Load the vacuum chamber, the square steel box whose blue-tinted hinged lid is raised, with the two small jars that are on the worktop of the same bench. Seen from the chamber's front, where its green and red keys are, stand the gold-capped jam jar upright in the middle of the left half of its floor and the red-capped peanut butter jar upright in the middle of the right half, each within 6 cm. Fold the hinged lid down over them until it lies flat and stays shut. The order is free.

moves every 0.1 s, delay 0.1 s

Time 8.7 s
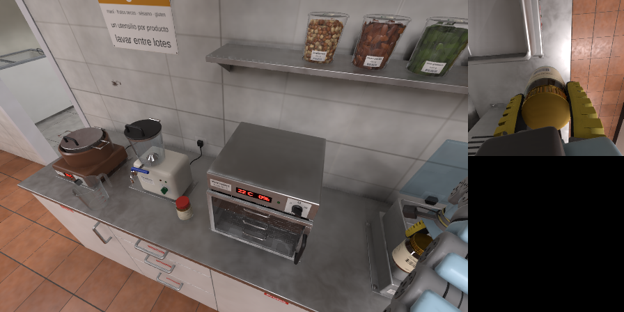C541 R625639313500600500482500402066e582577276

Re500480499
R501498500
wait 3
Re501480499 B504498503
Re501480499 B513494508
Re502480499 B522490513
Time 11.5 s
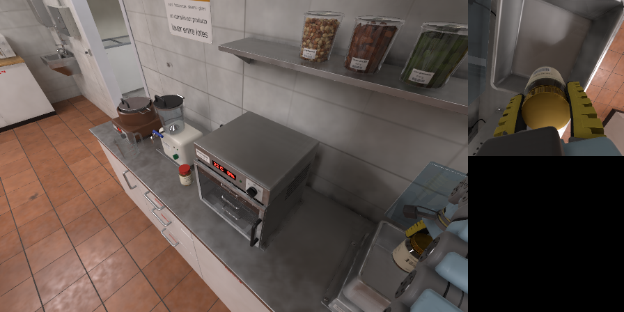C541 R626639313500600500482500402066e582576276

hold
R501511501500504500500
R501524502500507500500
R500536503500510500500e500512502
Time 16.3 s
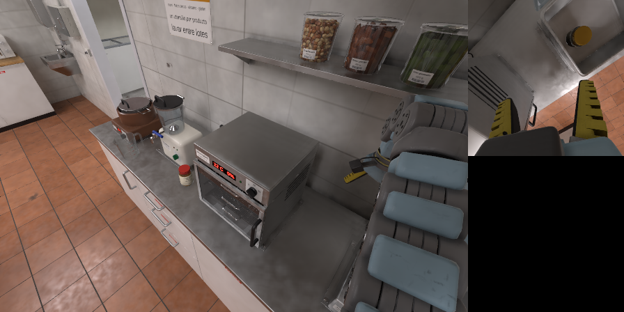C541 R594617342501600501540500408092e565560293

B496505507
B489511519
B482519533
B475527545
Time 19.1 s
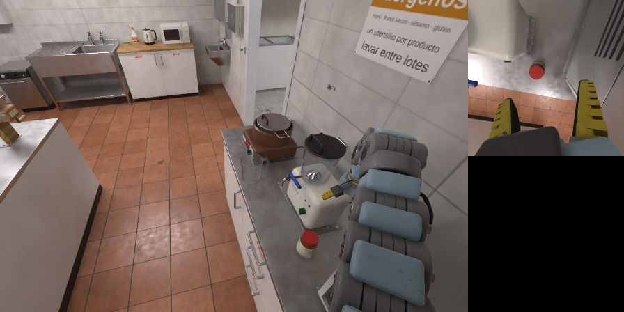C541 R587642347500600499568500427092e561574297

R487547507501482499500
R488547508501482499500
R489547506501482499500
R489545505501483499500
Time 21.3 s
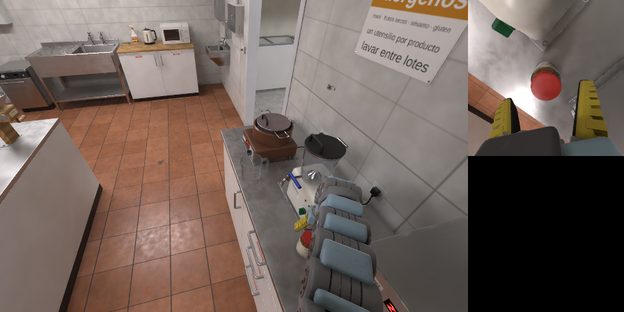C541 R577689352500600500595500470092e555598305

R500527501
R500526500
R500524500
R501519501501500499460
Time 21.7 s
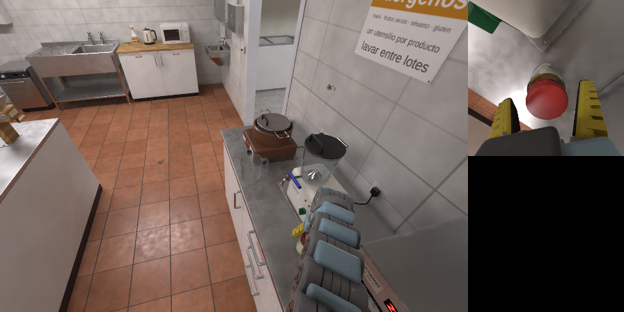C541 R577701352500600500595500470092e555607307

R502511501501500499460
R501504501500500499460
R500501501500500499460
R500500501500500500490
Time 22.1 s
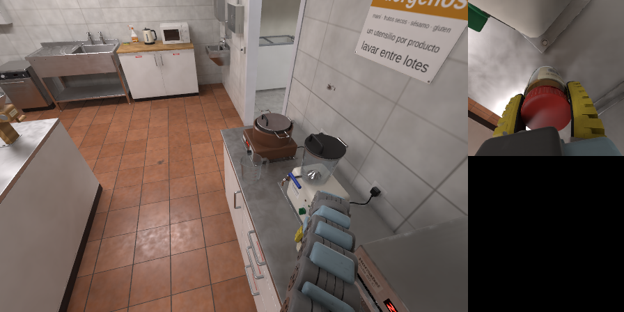C541 R577705353501600500595500470067e554612308

R500501500500500500490
R500501501501500500490
hold
hold
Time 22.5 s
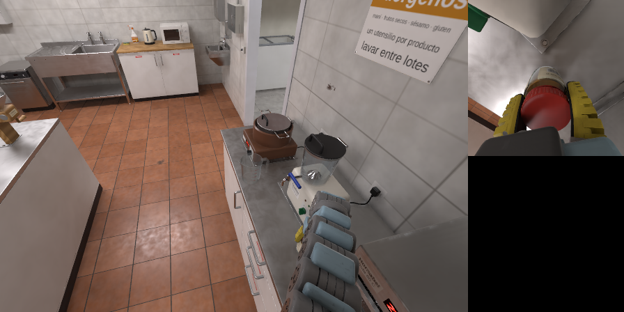C541 R577705353500600501595500470067e554612308

hold
R499487501
R499471501500499500500
R502457501500495500500
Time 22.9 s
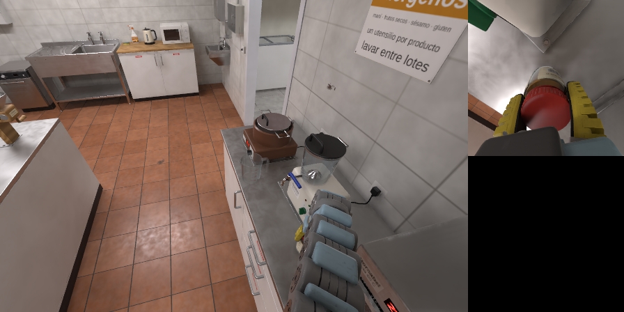C541 R577702353500600501595500470067e555610308

R500448501499490500500
R496446502499486500500
R494446504500485500500
R490448507500485501500
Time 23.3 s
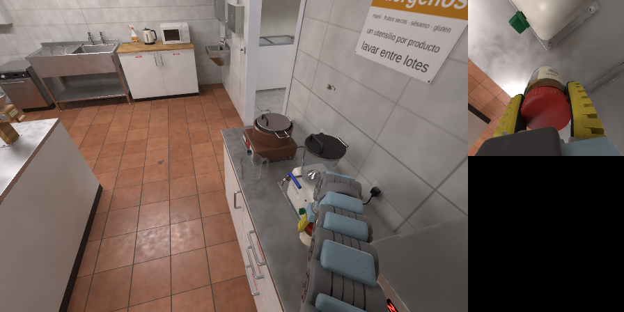C541 R576679353502600501599499486067e554595304

R486450508499485501500
R484450509499485500500
R482452509499485500500
R481452509500485501500
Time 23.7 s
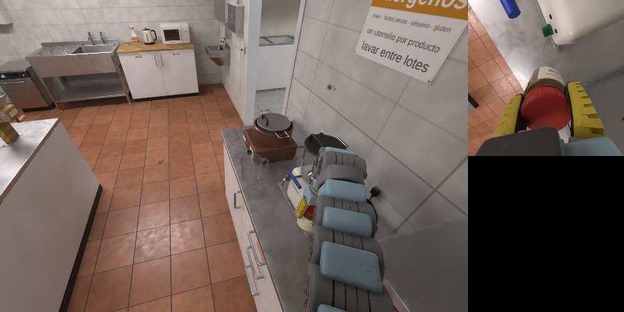C541 R569657357501600501600498509067e551584303

R481455507499485501500
R485462505499487500500
R489470504500491500500
R494483501500495501500
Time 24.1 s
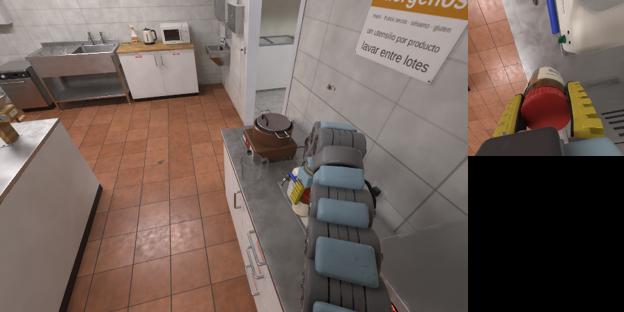C541 R561639359501600501596499530067e547576304

R499494501
hold
hold
B500499500
B501496501
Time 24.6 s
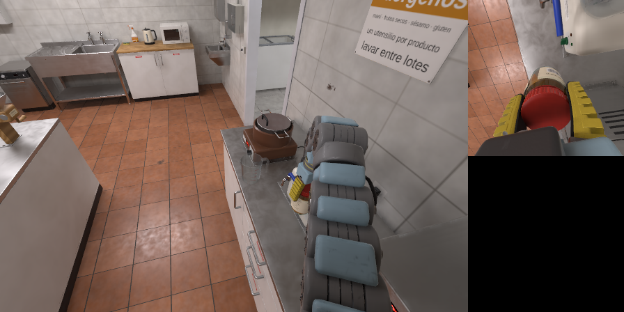C541 R560637360500600501595500532067e546574304

B502490503
B503483505
B504476507
B505470509
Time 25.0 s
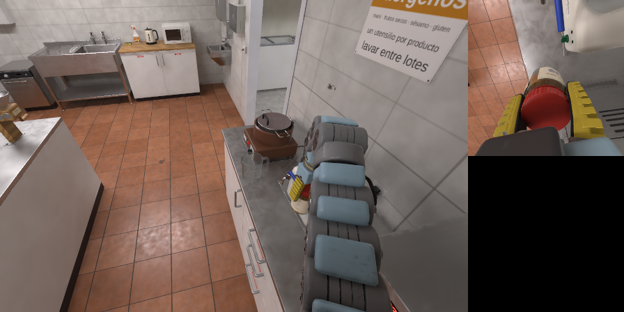C541 R560637360500600501595500532067e546574304

B507464510
B507458512
B507452514
B508447515
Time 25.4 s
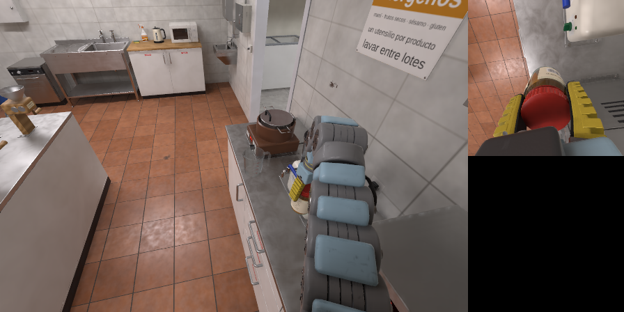C541 R561637360500600501595499532067e546574304

B507443516
B507439518
B507436519
B506434519
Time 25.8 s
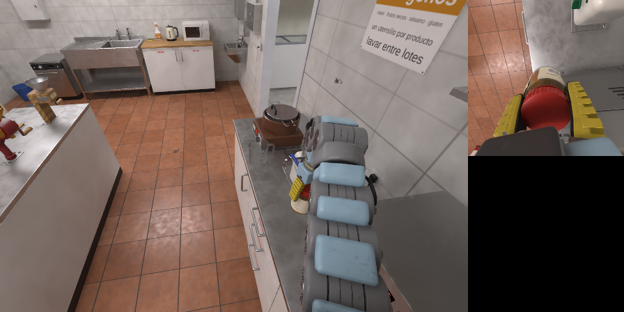C541 R560637360500600501595500532067e546574304

B505432520
B504430520
B503430520
B502431520
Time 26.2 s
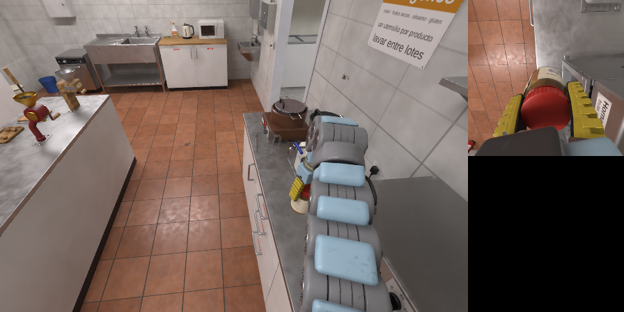C541 R560637360500600501595500532067e546574304

B501432520
B500434519
B499436518
B497439517
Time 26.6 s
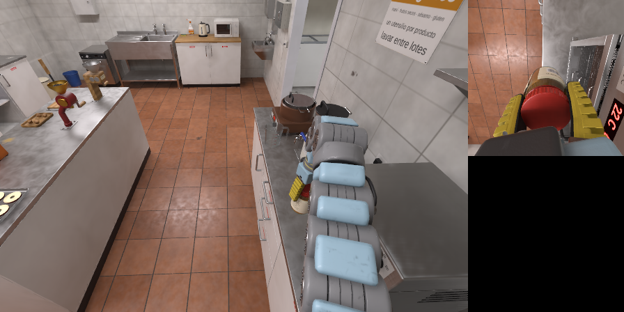C541 R560637360500600501595500532067e546574304

B497443517
B497449515
B496454513
B497459512
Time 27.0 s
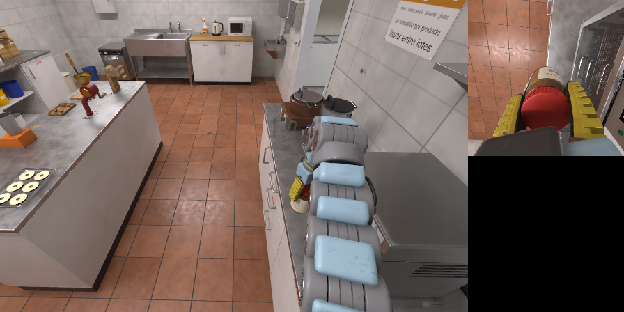C541 R561637360500600501595499532067e546574304

B497464511
B497471509
B497478506
B498485504
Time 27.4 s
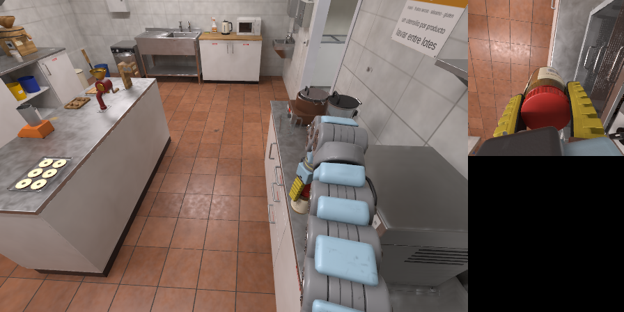C541 R560637360500600501595500532067e546574304

B499491503
B499495499
B499491489
B498480476
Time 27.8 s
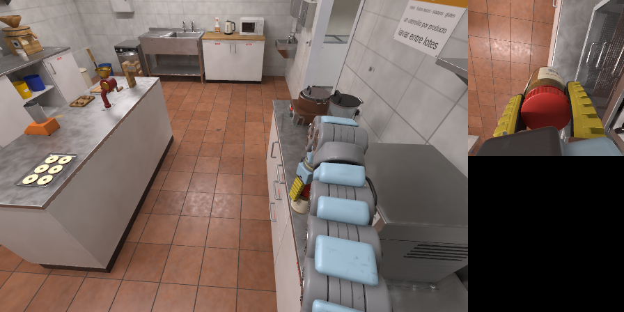C541 R560637360500600501595500532067e546574304

B496468463
B496457451
B497449441
B499443434
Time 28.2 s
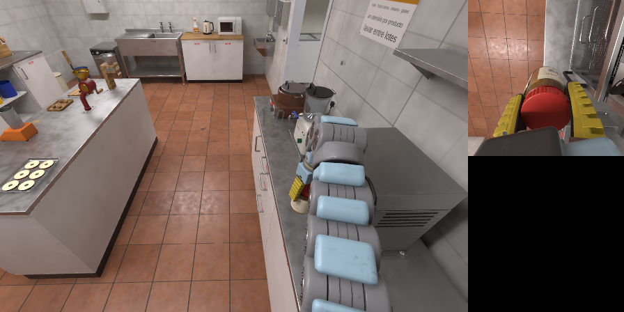C541 R560637360500600501595499532067e546574304

B502438430
B505437428
B509439430
B511444434
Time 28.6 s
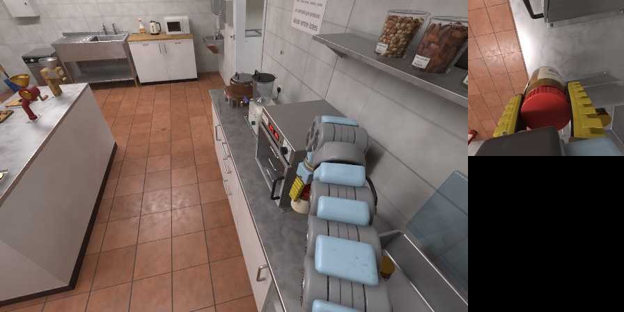C541 R560637360500600501595500532067e546574304

B512451440
B513460450
B512469462
B508480474
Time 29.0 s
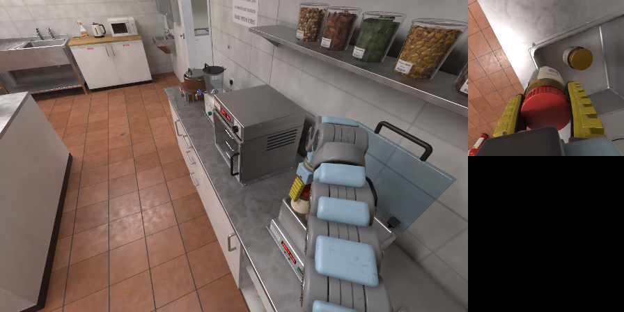C541 R561637359500600501595500532067e546575304

B504491487
hold
hold
hold
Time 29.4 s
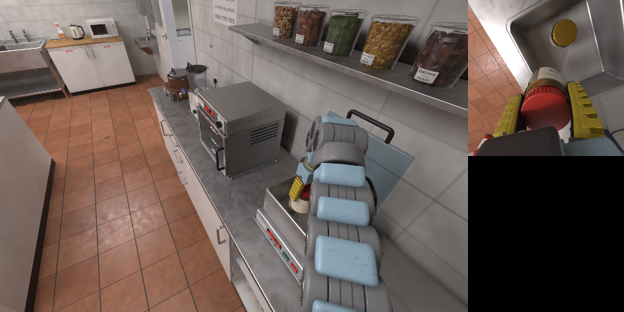C541 R560637360500600501595500532067e546575304

hold
R513505500500502500500
R527513500500504500500
R537519500500506500500
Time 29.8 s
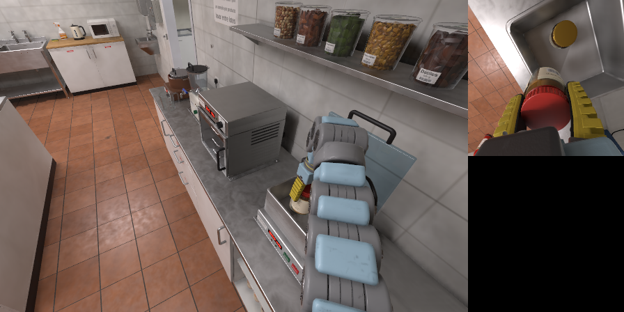C541 R562638360500600500595500531067e547575305

R541524499501507500500
R541531497501507499500
R537535497501507499500
R525541498500506499500
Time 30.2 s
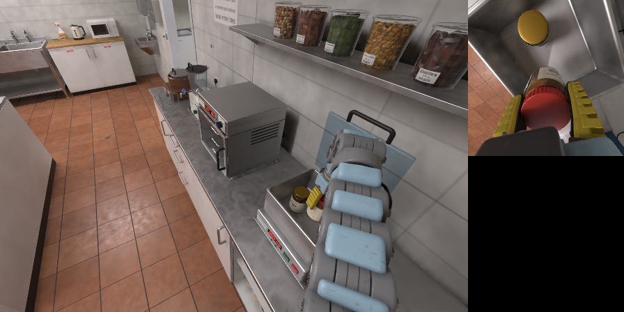C541 R580651359499600501598501521067e556578307

R513543499500504499500
R505540500
R502532500
R501523501
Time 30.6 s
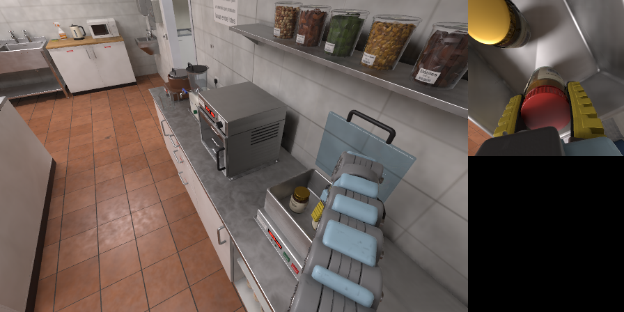C541 R587670358499600500599501515067e559589310

R501516501501500499528
R501507501
hold
hold
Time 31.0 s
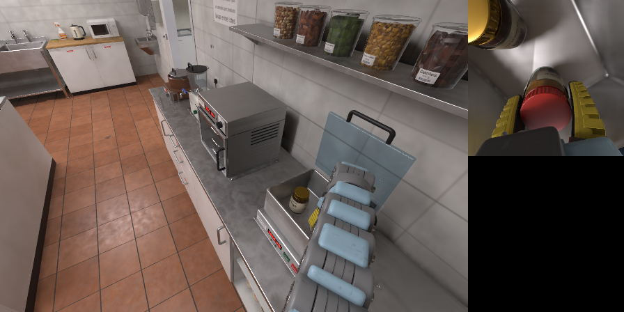C541 R587678358500600501599500515080e559595311

hold
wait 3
R499500501
hold
R500499501
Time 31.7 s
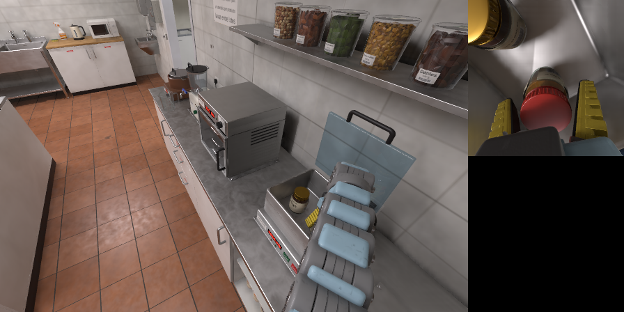C541 R587678358500600501599500515092e559595311

hold
hold
R500487500
R500471500
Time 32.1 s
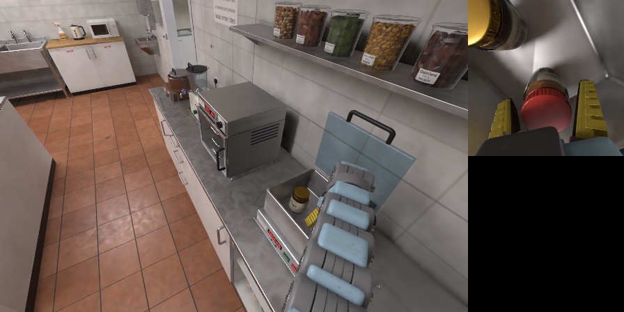C541 R587678359500600501599500515092e559595311

R501459500
R500453500500500499500
R503449504501499496500
R504449507502497493482
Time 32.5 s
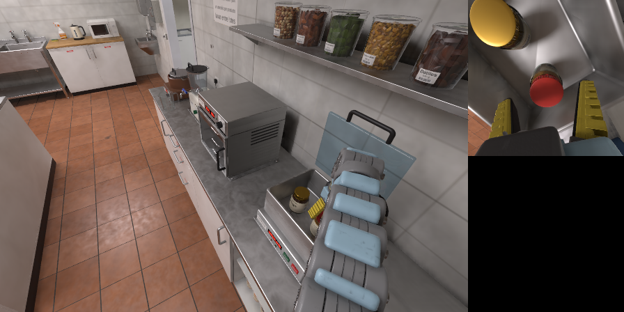C541 R587661359502600502599498515092e559583309

R505450511503495490500
R508450514504495487465
R507453515505495486500e486478498
R506456514504494487482
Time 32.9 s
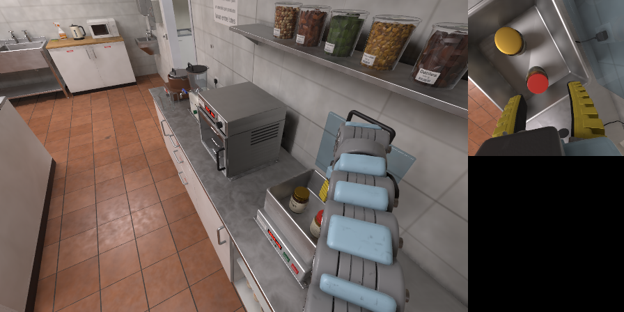C541 R589638363517598507596482521060e554570307

R507454515504494487500
R508451516505495486500
R508450515505495485500
R507451515505494485500
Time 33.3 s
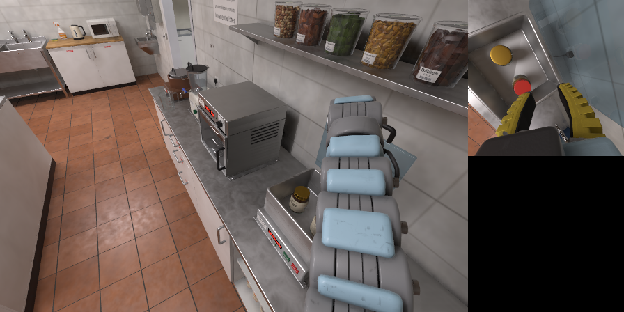C541 R592616370536592517588460527042e548560306

R507451515505494485500
R508451515505495484500
R507451516506495485500
R506452515505494485500
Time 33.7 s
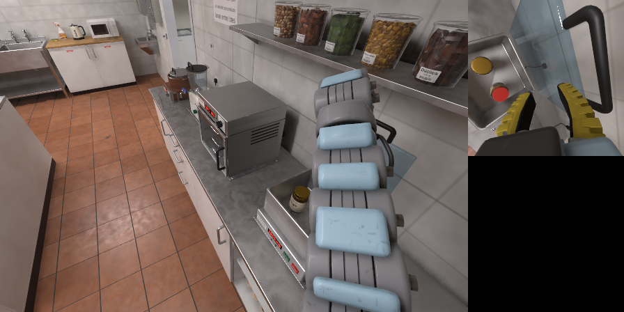C541 R596594376555579527573439530042e544555306

R506459512504495487500
R505469510504497490500
R504481506503498494500
R501493502501499497500
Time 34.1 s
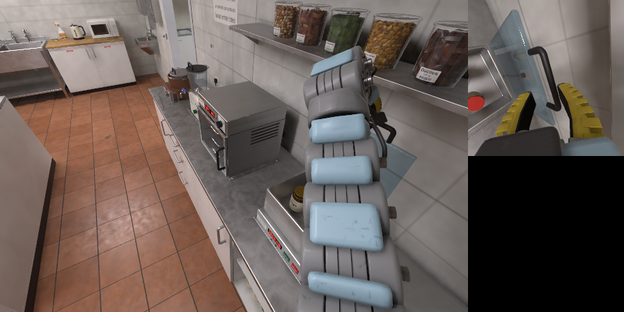C541 R598576382566566536559425530042e541553307

Re488544527
hold
hold
hold
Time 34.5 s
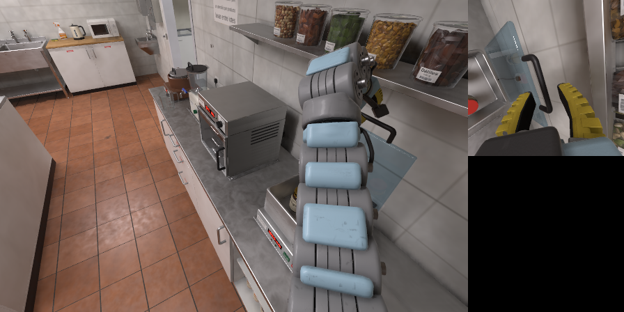C541 R597572384567563539556423530042e539559311

hold
hold
hold
hold
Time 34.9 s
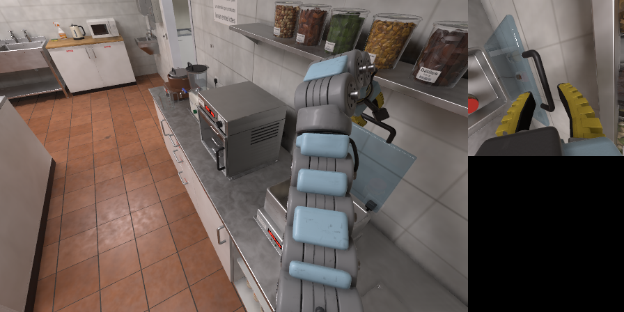C541 R598574383567564537556423530042e538563313

R500501500
hold
hold
hold
R506507502
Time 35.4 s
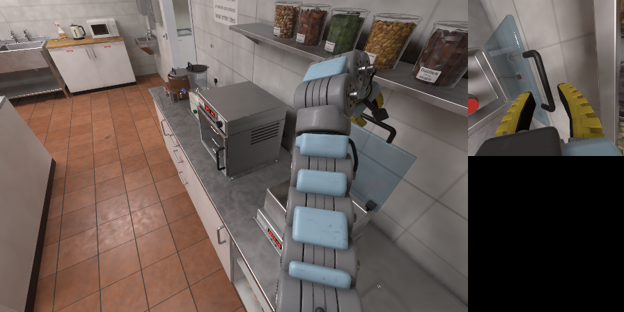C541 R598574383568564537556423530042e538564313

R512513504
R514515505
R513515506
R511512506
